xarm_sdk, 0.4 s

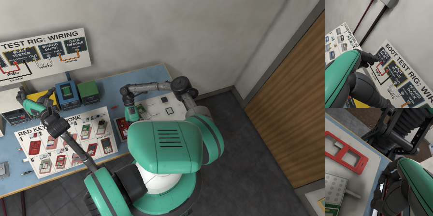R 392 -135 30, -7 1 -100, -97 24 7, 6, tips 18 32 106, 18 61 108, 6 45 63, -10 43 56, -22 42 51. L 541 239 460, 86 -44 -27, -46 -88 -4, 96, tips 15 12 123, 21 -106 124, 4 -106 125, -13 -107 122, -28 -104 102. Base. Camera -148 215 1326, 36 -36 -86, -56 -82 11
right.set_servo_cartesian([391.6, -134.9, 29.7, 176.1, -0.3, -104.2])
right.set_gripper_position(51)
right.move_thumb(17.7, 31.9, 106.5)
right.move_index(18.0, 60.5, 108.2)
right.move_middle(6.5, 44.8, 62.6)
right.move_ring(-10.0, 43.3, 55.6)
right.move_little(-21.8, 41.8, 50.8)
left.set_servo_cartesian([540.9, 238.8, 460.0, -171.8, -74.4, -35.7])
left.set_gripper_position(850)
left.move_thumb(15.1, 12.0, 123.1)
left.move_index(21.1, -105.6, 124.2)
left.move_middle(4.0, -106.2, 125.3)
left.move_ring(-12.6, -106.9, 121.5)
left.move_little(-28.1, -104.4, 102.2)
base.move(0.0, 0.0, 0.0)

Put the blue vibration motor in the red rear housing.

right.set_servo_cartesian([417.7, -89.3, 15.2, 176.2, 0.2, -104.7])
right.set_gripper_position(0)
right.move_thumb(17.6, 37.0, 103.4)
right.move_index(19.2, 53.4, 104.9)
right.move_middle(6.5, 44.8, 62.5)
right.move_ring(-10.1, 43.5, 55.4)
right.move_little(-21.2, 41.2, 50.9)
left.set_servo_cartesian([540.7, 239.0, 459.9, -171.8, -74.4, -35.7])
